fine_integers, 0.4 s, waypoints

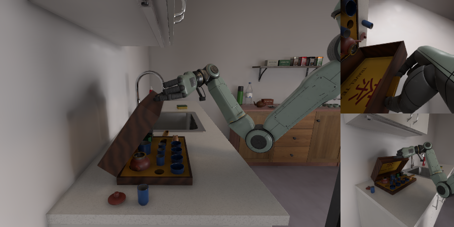R 691 -90 259, 96 2 -28, -2 100 0, 33, tips 20 19 149, 20 90 150, 8 54 76, -13 51 67. Base. Camera 628 582 354, 3 -97 -23, -100 -3 0
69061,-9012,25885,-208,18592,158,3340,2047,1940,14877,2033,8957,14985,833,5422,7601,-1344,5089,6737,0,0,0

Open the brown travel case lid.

76951,-8694,28577,-211,18934,180,1749,2245,5121,14165,2417,5899,14172,835,5432,7603,-1342,5093,6728,1,0,0
